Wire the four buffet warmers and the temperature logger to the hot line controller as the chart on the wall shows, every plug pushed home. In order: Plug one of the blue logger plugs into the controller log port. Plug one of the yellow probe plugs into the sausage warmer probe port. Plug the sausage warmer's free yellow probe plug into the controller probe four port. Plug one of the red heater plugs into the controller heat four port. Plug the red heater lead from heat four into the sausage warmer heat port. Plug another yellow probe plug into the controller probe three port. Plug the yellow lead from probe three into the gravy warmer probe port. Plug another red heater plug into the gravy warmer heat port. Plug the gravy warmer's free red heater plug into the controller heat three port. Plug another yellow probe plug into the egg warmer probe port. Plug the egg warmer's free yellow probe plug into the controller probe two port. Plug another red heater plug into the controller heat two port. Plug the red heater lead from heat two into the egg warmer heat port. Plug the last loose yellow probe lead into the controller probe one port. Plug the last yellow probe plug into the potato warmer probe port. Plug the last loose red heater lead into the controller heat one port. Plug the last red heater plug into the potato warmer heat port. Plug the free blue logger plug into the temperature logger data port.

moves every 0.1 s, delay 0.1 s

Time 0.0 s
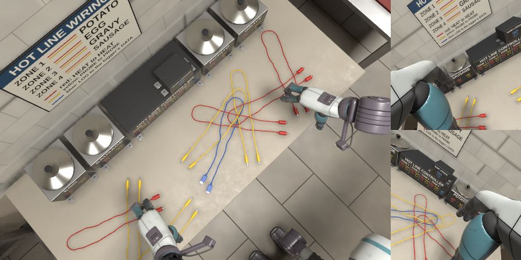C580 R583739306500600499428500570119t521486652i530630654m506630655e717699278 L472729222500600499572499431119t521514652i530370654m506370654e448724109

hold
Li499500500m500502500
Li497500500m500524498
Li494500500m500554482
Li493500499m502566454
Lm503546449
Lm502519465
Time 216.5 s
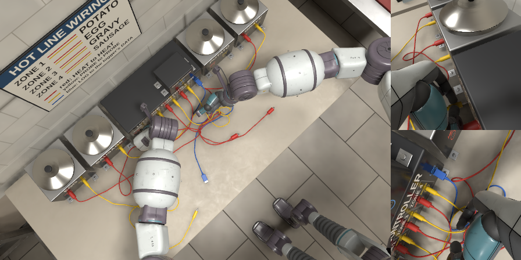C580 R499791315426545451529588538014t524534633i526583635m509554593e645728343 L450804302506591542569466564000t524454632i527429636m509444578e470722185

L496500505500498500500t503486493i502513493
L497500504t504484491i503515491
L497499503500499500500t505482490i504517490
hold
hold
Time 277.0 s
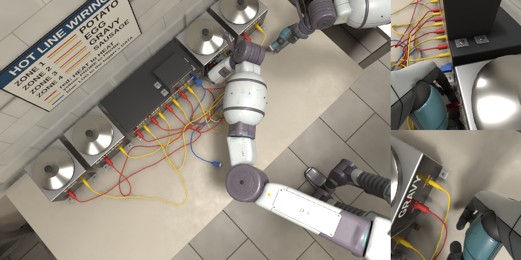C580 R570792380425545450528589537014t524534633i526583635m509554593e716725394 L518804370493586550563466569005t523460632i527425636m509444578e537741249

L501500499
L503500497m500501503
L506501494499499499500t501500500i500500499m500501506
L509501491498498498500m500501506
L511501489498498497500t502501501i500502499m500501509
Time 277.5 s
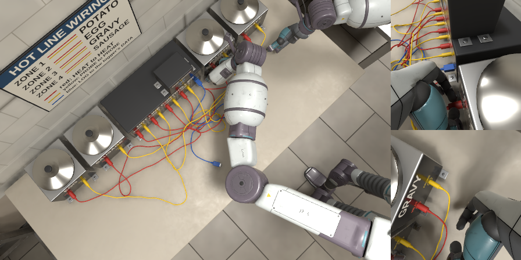C580 R570792380425545450528589537014t524534633i526583635m509554593e716725394 L519804368493587549563466570004t523459632i527424636m509445582e537742248

L510501490498498498500t501497501i500505500m500500510
L506501493t500496501i500505500m500500507
L504501496499499499500t500495500i501505500
L501501498t500496500i501505500
Lt500497500i500505500
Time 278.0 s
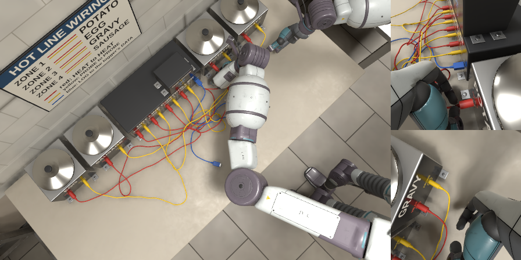C580 R570792380425545450528589537014t524534633i526583635m509554593e716725394 L523804364494588547560466573000t524454633i528431636m509446593e537743246

L499500500t500496500i500504500
L499498501t500500499i500501499
L497497503t501496498i501505498m500500499
L495497505i501506497m500500497
L493498507i501505498
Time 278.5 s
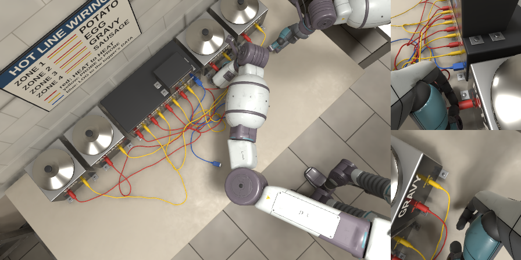C580 R570792380425545450528588537014t524534633i526583635m509554593e716725394 L522804364494588546560466573000t524453633i527433636m509446592e537742246

L492498508m500500497
L492499509t501495498i501506497m500500498
L493500508t501498498i501504497
L494500506t501505501i500496499m500500502
L497501503t501512501i499488499m500500503
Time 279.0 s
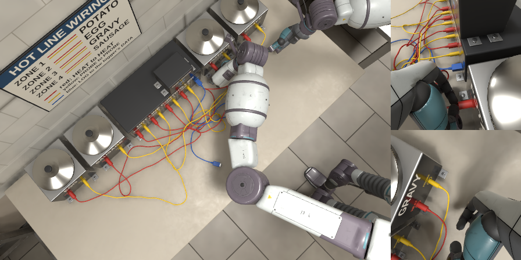C580 R570791379425545451528588537014t524534633i526583635m509554593e716725394 L522803365494588546559466573000t524452632i527431636m509446588e537742248

L499501500t500514503i498487500
L500502498t500512501i498487500m500500502
Lt500505499i499494500m500500502
Li500499500
L501499500
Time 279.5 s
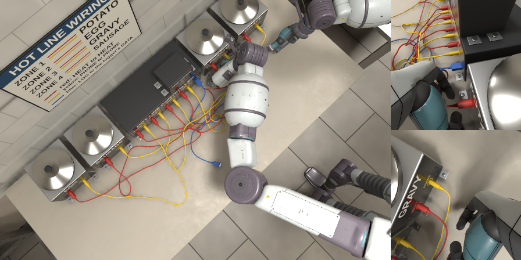C580 R569792380425545450528589537014t524534633i526583635m509554593e716725394 L522804365494588547560466573015t524467633i525416635m509446593e537742247

hold
hold
R494497495 L500497498
R487491488 L501492494e495494495
R475483477 L502486487500499500500e491491490
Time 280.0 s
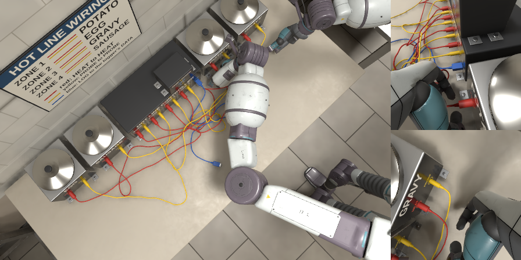C580 R568791379425544450528589537014t524534633i526583635m509554593e716725394 L522803364494588546560466573015t524467633i526417635m509446593e537742247

R466478469 L501484479500497500500i500499500e486484484
R460475462 L496487465499493500500e483484475
R458473461 L489492452499488500500e483486467
R459473462 L485497441498484500500e482485461
R462475465 L482500435498481501500e483485458
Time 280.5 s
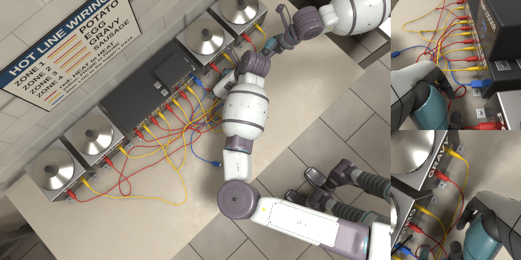C580 R550779362426545450529588537014t524534633i526583635m509554593e699724394 L520797348487588545550467580015t524467633i526416635m509446593e530736237

R471481473 L481501433497480501500e484481457
R481488482 L481502432497480500500e487485456
R491494492 L480500433497480500500e488480457
R498499497 L481503433496479500500e490481459
L481501434496476500500e491476463
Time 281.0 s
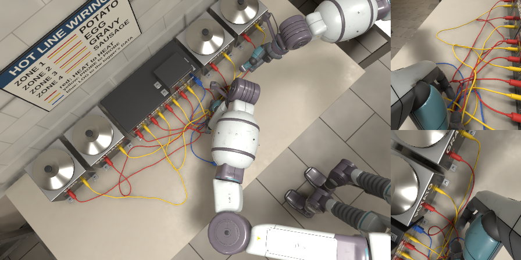C580 R539773352426545451529588537014t524534633i526583635m509554593e683723393 L509798314471589535521470593015t524467633i526416635m509446593e522727214

L482502434496472500500e493476467
L482502435496468500500e494475471
L482503436495465499500e496477474
L483503439495464498500e497480477
L484502443495464498500e499484478
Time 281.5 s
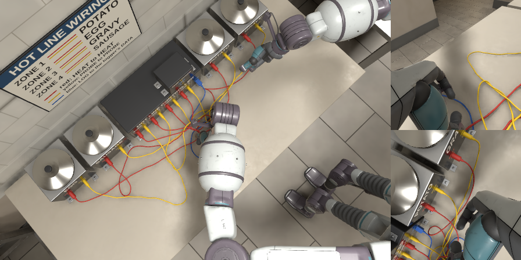C580 R539772352425545450528588537014t524534633i526583635m509554593e684723393 L499799277458590508465476591015t524467633i526416635m509446593e518714194

L486503449495464497500e501493480
L487502454496463497500e502500482
L489504459496463496500e503503483
L489503462496464496500
L491502468497465496500
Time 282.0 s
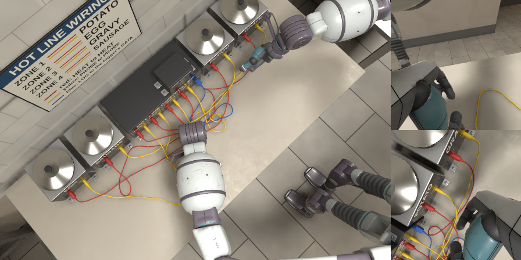C580 R539772352425545451528588537014t524534633i526583635m509554593e684722393 L493800253468592476417485553015t524467633i526416635m509446593e519712185

L493503472498465497500
L494503477498465496500
L495503480498464496500
L497503485499464496500
L499503490500465496500
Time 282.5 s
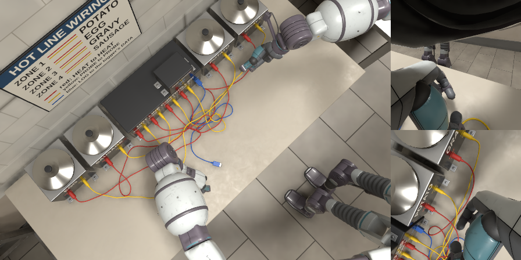C580 R539772352425545451528588537014t524534633i526583635m509554593e684723393 L491801241491592461400491500015t524467633i526416635m509446593e521715179

L501502495501465496500
L503503500502465496500
L506503507502465496500
L509503515502465497500
L515503529503464497500
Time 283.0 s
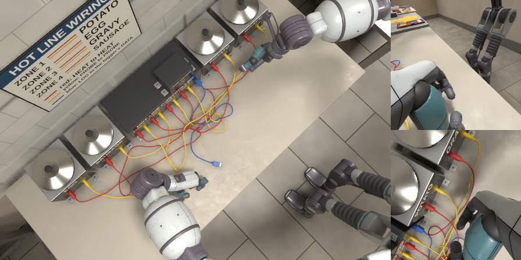C580 R539772352425545451528588537014t524534633i526583635m509554593e684723393 L494802242522591465419497442015t524467633i526416635m509446593e524717170

L520503541504464497500
L523503548504466498500
L523502549504468499500
L519502539504475499500
L514502526504483499500
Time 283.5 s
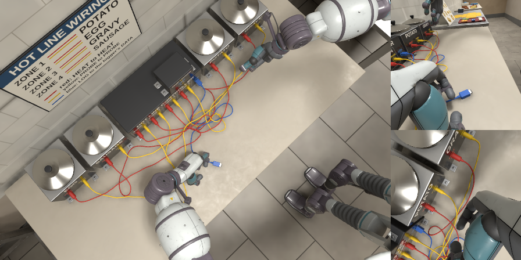C580 R539772352425545450528588537014t524534633i526583635m509554593e684723393 L505804264540591487465502406015t524467633i526416635m509446593e527718161

L507501513
L503500505502497501500
hold
hold
hold
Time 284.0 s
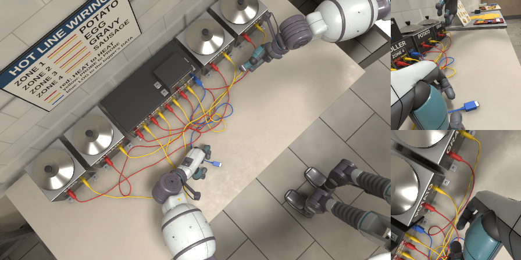C580 R539772352425545450528588537014t524534633i526583635m509554593e684723393 L507804268541591494475505403015t524467633i526416635m509446593e528718158

hold
L505504501501501500500
L511508502
L518514502500502500500
L521518502500502500500t500498500i500502500
L517520502501502500500t500495500i501505500
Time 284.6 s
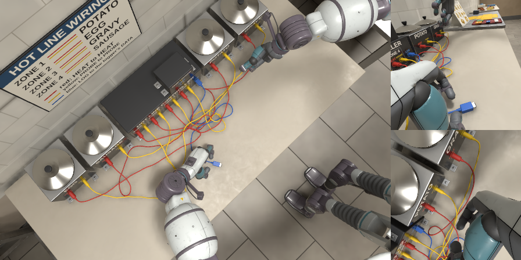C580 R539772352426545450528588537014t524534633i526583635m509554593e684723393 L511807269541591494474505404015t524467633i526416635m509446593e529719157

L510519501
L503513501i500505500
L501509500i500503500
hold
L501506500t498499501
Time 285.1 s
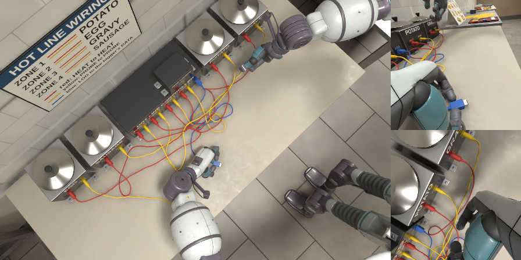C580 R539772352425545450528588537014t524534633i526583635m509554593e684722393 L516814270541591494472506404007t526461632i526422635m509446593e529722158

Lt499501501i501503499
Lt499495499i501509497m500500496
Lt500489497i503514494
Lt500485495i503515492m500500496
Lm500500496
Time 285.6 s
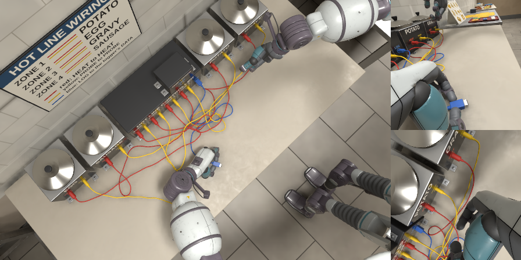C580 R540772352425545450528588537014t524534633i526583635m509554593e684723393 L516814269540591494472506404004t526460631i528427634m509446589e529722158

Lt500484494i502515492m500500496
Li502516492m500500496
Lt500484494m500500496
hold
L501504500m500500496
